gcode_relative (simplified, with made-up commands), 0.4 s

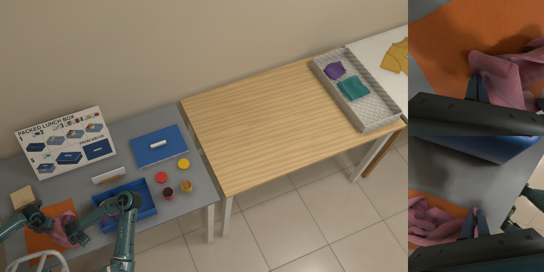R 372 -73 818, 13 8 -99, -84 -52 -15, 8. L 475 75 816, -6 3 -100, -42 -91 -1, 1. Base. Camera -342 -445 2601, 50 -18 -85, -36 -93 -1

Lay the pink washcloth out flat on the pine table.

T1 G91 G1 X0.0 Y0.0 Z0.0 A0.0 B0.0 C0.0 S4.7
T2 G91 G1 X2.9 Y2.5 Z17.4 A-4.3 B-1.1 C1.5 S36.0
